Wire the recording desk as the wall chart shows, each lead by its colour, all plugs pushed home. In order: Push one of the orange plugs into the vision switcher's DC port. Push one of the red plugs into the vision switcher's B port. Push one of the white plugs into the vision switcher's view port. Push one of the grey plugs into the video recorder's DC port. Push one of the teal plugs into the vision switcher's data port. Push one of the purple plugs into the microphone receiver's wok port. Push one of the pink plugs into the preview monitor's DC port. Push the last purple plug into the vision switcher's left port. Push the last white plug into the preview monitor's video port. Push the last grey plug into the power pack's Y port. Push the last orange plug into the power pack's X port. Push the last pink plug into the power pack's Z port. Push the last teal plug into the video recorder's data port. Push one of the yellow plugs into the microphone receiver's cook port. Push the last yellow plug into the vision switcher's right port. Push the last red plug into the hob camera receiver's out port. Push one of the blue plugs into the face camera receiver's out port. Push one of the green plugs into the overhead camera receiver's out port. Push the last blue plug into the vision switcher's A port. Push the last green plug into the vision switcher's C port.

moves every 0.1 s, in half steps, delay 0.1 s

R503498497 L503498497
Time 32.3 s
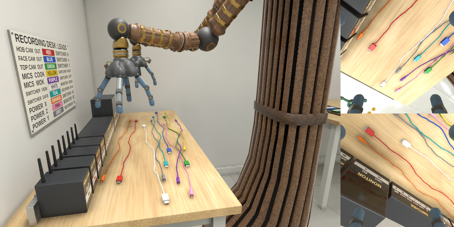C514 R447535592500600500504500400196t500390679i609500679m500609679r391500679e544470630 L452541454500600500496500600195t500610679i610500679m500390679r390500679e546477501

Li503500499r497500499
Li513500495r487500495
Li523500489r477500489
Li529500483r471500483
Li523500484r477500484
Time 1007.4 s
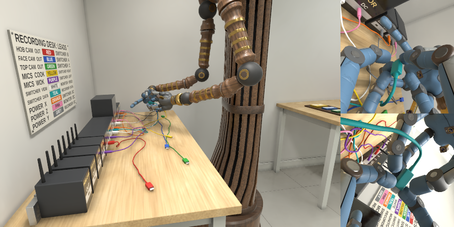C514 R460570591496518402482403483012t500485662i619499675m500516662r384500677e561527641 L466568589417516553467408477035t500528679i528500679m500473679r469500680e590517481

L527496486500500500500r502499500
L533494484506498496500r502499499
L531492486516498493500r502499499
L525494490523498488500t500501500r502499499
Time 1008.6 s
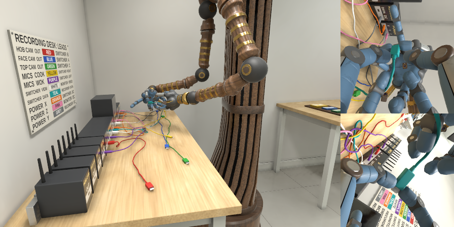C514 R461570591496518402482403483012t500485662i616500677m500516662r384500677e561527641 L476566585418516556451431447035t500528679i528500679m501473679r473500679e589512469

hold
Lm498500500
L504498502
hold
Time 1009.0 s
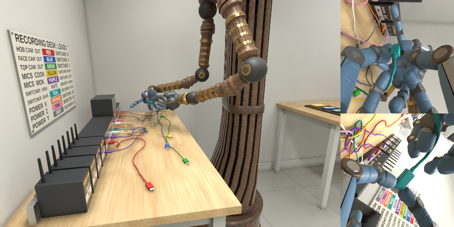C514 R460570591496518402482403483012t500485662i616500677m500516662r384500677e561527641 L476566585418516556451431447036t500528679i528500679m500473679r473500679e589512469

hold
hold
hold
hold
hold
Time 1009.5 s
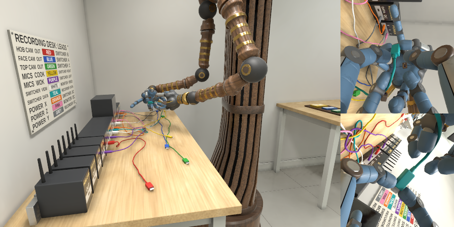C514 R460570591496518402482403483012t500485662i616500677m499516662r384500677e561527641 L477566585418516556451431447036t500528679i528500679m500472679r473500679e589512469

Lm500501500
hold
hold
hold
hold
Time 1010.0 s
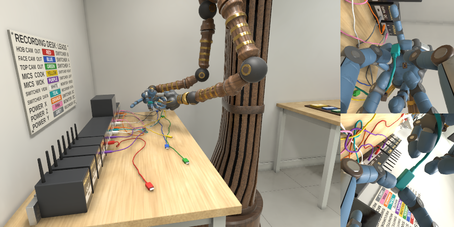C514 R460570591496518402482403483012t500485662i616500677m499516662r384500677e561527641 L477566585418516556451431447035t500528679i528500679m500473679r473500679e589512469

hold
hold
Lm499500499
hold
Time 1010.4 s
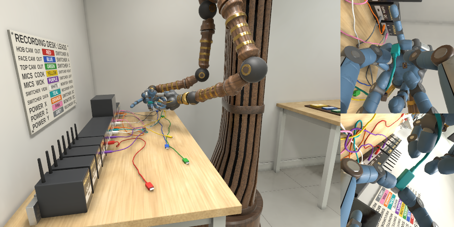C514 R460570591496518402482403483012t500485662i616500677m499516662r384500677e561527641 L477566585418516556451431447035t500528679i528500679m500473679r473500679e589512469

hold
hold
hold
Lm500499500
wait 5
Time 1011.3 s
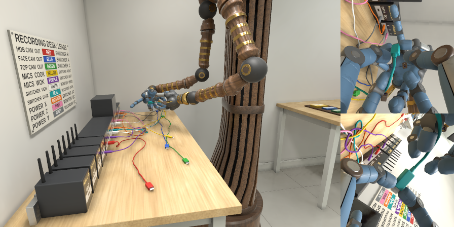C514 R460570591496518402482403483012t500485662i616500677m499516662r384500677e561527641 L477566585418516556451431447036t500528679i528500679m500472679r473500679e589512469

Lm500501500
hold
hold
Lm499501500
hold
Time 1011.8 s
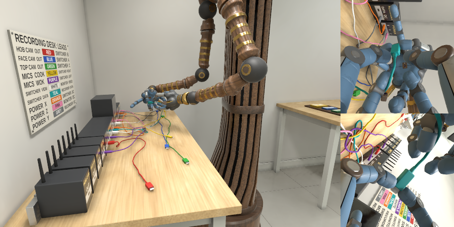C514 R460570591496518402482403483012t500485662i616500677m499516662r384500677e561527641 L477566585418516556451431447035t500528679i528500679m500473679r473500679e589512469

hold
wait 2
R502500500490502505500 L494500496502510500500
R502500500482504507500 L485502493504518500500
R500502500480504507500 L481504491504522498500e431486451
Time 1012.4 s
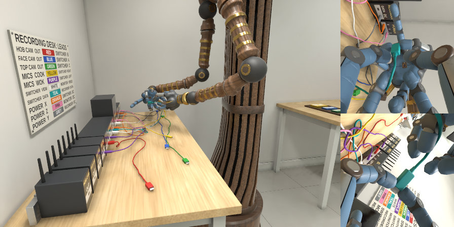C514 R461570591495513401484402488012t500485662i616500677m499516662r384500677e561527641 L476566585421515560448431449035t500528679i528500679m500473679r473500679e582511464

R500500500484502507500 L479504491504522498500e425484453
R502500500484502507500t500506495m502492495 L480504495502522498500e413480454
R504500500482502507500 L480502505502516500500e422488471
R504502500480502507500 L479502517502508500500t500498500i498500500m500502500r502500500e448502498
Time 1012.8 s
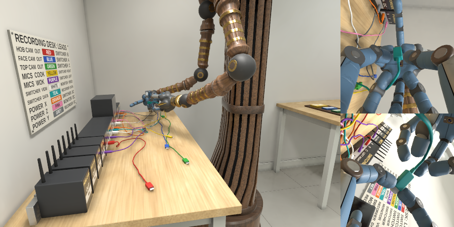C514 R460570591493502400488401499012t500485662i616500677m498516662r384500677e559527641 L472567584431515571440433456035t500528679i528500679m500473679r473500679e570508456

R504500502486502505500 L480504523t500497499i495500498m500504498r504500498e475512516
L482502523t500498500i498500500m500501500r502500500
L491500517
hold
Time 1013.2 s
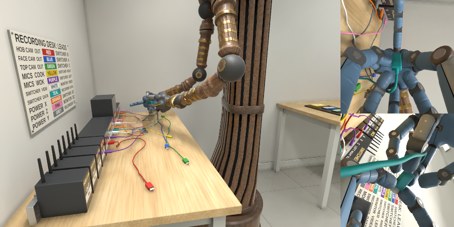C514 R460570591491492401491401509012t500485662i616500677m499516662r384500677e556527640 L467568588434514573438434457031t500525679i525500678m500475678r475500678e562510458

hold
hold
hold
L500500500506500498500m500501500
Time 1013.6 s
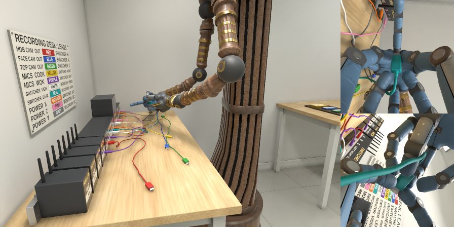C514 R460570591491492401491401508012t500485662i616500677m499516662r384500677e556527640 L467568589433515573439434457032t500525679i526500679m500474679r475500679e562510459

L498500500510498495500t500497500i496500500m500503500r503500500
L498500500508498495500t500491500i491500500m500508500r509500500
Lt500495499i496500499m500504499r503500499
Lt500495498i493500497m500507497r507500497
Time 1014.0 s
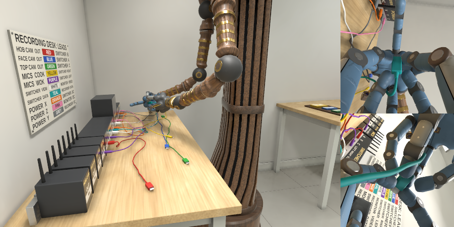C514 R460570591491492401491401508012t500485662i616500677m499516662r384500677e556527640 L466568589433513573437438454026t500522679i522500680m500477679r478500679e559510458

L504498500t500498500i497500500m500503500r503500500
Lt500497501i499500501m500504501r503500501
Lt500499500i498500499m500502499r501500499
Lt500494497i491500496m500509496r508500496
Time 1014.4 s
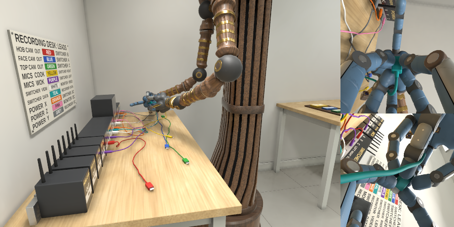C514 R460570591491492401491401508012t500485662i616500677m499516662r384500677e556527640 L466568589433513573437438453018t500518679i519500680m500480680r481500679e559510458

Li490500495m500509495r509500495
Lt500494497m500509496
hold
Li491499496
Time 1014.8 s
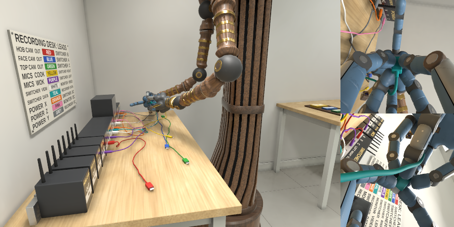C514 R460570591491492401491401508012t500485662i616500677m499516662r384500677e556527640 L466568589433513573437438453016t500517679i518501679m500482679r482500678e559510458

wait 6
Rt500505497m500491494
hold
hold
hold
Rt500503498m500495497
Rt500500499m500499500 L504498502t500495498i492499496m500507497r507500497
Rt500499500m500501500
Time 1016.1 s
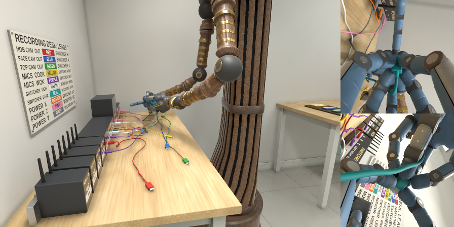C514 R460570591491492401491401508012t500485662i616500677m499517663r384500677e557527640 L466568589433513573437438453016t500517679i517501679m500482679r482500678e559510458

Rt500498500m500502500 Li493499497
Rt500498500 Lm500507497r506500497
Rt500497500m500503500 L502500502t500496498
Rt500493500i512500494m500507500r488500494
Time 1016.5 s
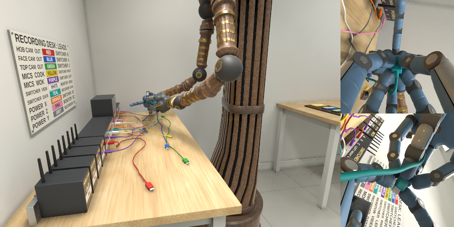C514 R460570591491492401491401508017t500482662i616500677m499519663r384500677e557527640 L466568589433513573437438453016t500517679i518500679m500481679r482500679e559510458

Ri517500491m500506500r483500491
Rt500496501i517500490m501504500r483500490
Ri515500489r484500489
Ri513500490r487500490
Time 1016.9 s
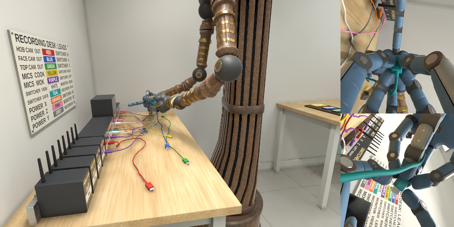C514 R460570591491492401491401508030t500476663i635500666m500525663r365500666e556527640 L466569589433513573437438453016t500517679i517500679m500481679r482500679e559510458

Ri510500492r490500492
R503500510t500498500i506500495m500502500r494500495
R504500526 Lm500506497
R501498546502500502500m500501500 L502502500496500504500
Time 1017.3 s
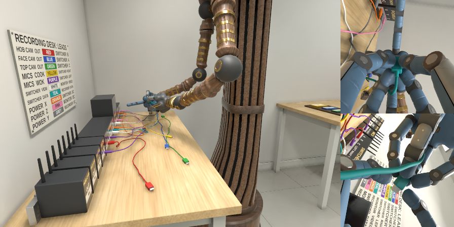C514 R460570592491492401491401508032t500475663i645500659m500526663r355500658e556527640 L466569589433513573437438453016t500517679i517500679m500481679r482500679e559510458

R494494563508502503500i501500499 L502506498489500509500
R481482569514506505500 L502512496483498515500
R467468572525510508500 L501518492477496520500
R461460571531512512500 L503522492473496522500
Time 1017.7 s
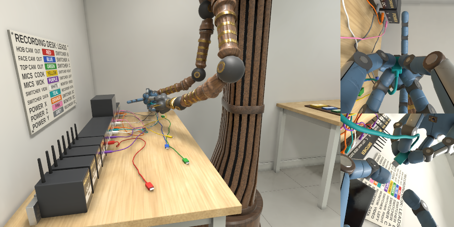C514 R456567608487503401495400497033t500474663i646500658m500526663r355500658e555527642 L466571587431514571445426461016t500517679i517500679m500481679r482500679e564512461

R463456571533514512500 L501522492471494522500
R469454568533514510500 L497522492471492522500
R474454568533516508500 L495520492473492520500
R482454563532516506500 L493520492473490520500
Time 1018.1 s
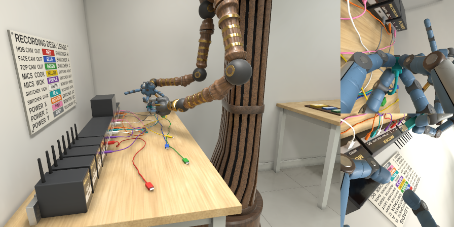C514 R449559622477524406501403475033t500474663i646500657m500526663r355500658e557527643 L465576586426517565458413474016t500517679i517500679m500481679r482500679e572514466

R490456559532516504500 L490520497473486518500
R496462552532516502500 L484518499475484518500
R505468544532516500500 L478516499475480516500
R515478537534516496500 L470514502477476514500e529522580
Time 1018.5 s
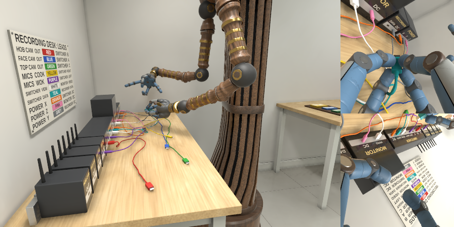C514 R446551636465549420497414449033t500474663i646500657m500526663r355500658e563527644 L461581584416517551474404490016t500517679i517500679m500481679r482500679e584519482

R522488531534516494500 L464512504477474512500e513522581
R530500528531516490500 L459512511477474510500
R534510526529518490500 L453510513478472507500
R536518528529518490500 L447510520478472503500
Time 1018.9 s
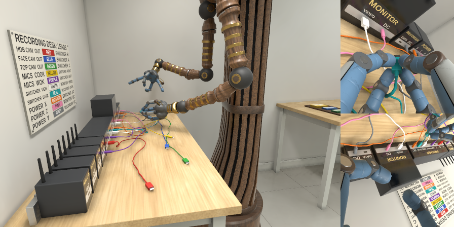C514 R451550643460567437486428433033t500474663i646500657m500526663r355500658e570528645 L453583585407517533483402501016t500517679i517500679m500481679r482500679e585523495

R540526533529518488500 L443512524476474502500
R543528539531520488500 L442512530472476498500
R543528543532520492500 L440512538470478496500
R545526549532520494500 L443510546470482494500
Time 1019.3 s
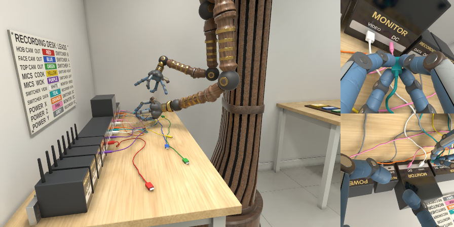C514 R459557652459582460469446421033t500474663i646500657m500526663r355500658e582527648 L440586591403520512483403517016t500517679i517500679m500481679r482500679e575527512

R546522555532520494500 L447510554469486490500
R546518559532520496500 L452508559469490488500
R548512563532518498500 L456506563467492486500
R544506555528516498500 L462506565467496484500
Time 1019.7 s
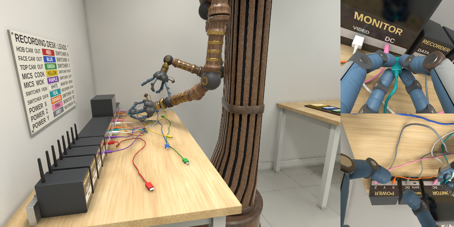C514 R469562665458590487456467417033t500474663i646500657m500526663r355500658e595524651 L428589602403526497475411537016t500517679i517500679m500481679r482500679e555527527

R533502540522512499500 L468502566469500484500
R522500523514508501500 L474500566469502482500
L476498564469504482500
L475506552475504484500
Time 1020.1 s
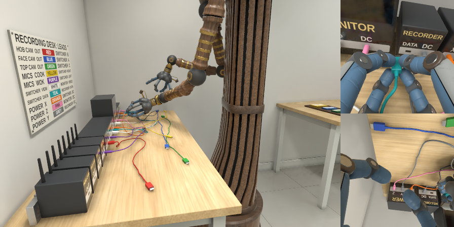C514 R475563674457590503449478417033t500474663i646500657m500526663r355500658e605521652 L420590618407535488465429561016t500517679i517500679m500481679r482500679e535521546

L468518530485504489500
L467522512494502494500
L476518500
L488510495i494500497r505500498
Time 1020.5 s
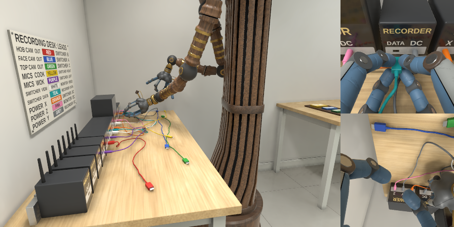C514 R475563674457590503449478417033t500474663i646500657m500526663r355500658e605521652 L414594623409538486463435566016t500517679i517500679m500481679r482500679e526516555

hold
hold
hold
hold
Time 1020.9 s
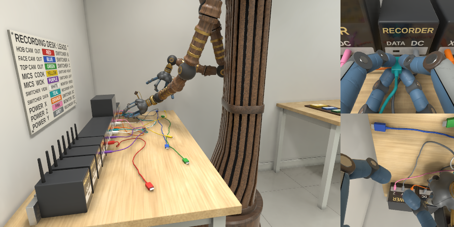C514 R475563674457590503449478417033t500474663i646500657m500526663r355500658e605521652 L413595622409539487463435566016t500517679i517500679m500482679r482500679e526516555

hold
L500498498
L500498496
L500498496
hold
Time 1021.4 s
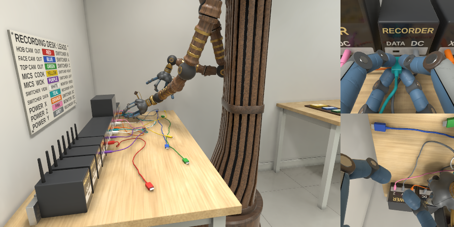C514 R475563674457590503449478417033t500474663i646500657m500526663r355500658e605521652 L413595622409539487463435566016t500517679i517500679m500482679r482500679e526515555

hold
L496502496500500504500
L490506497499498508500
L486508497499498510500
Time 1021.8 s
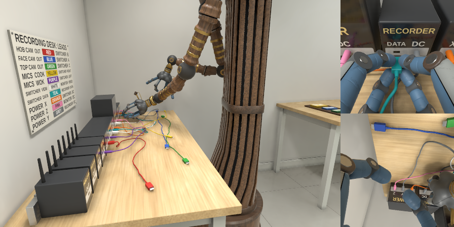C514 R475563674457590503449478417033t500474663i646500657m500526663r355500658e605521652 L412596622408537487464434566016t500517679i517500679m500482679r482500679e525515556

L488506495499498510500
L494502494
hold
L500498496r506500497
